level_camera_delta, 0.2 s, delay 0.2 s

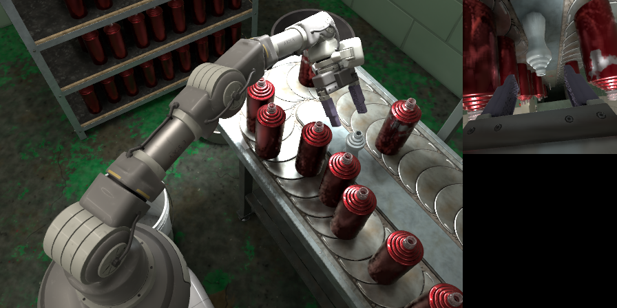R 278 810 631, 38 65 -66, 86 0 50, 72. Camera 1717, -2 84 54, 100 2 0

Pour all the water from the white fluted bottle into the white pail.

R521553464499500500500
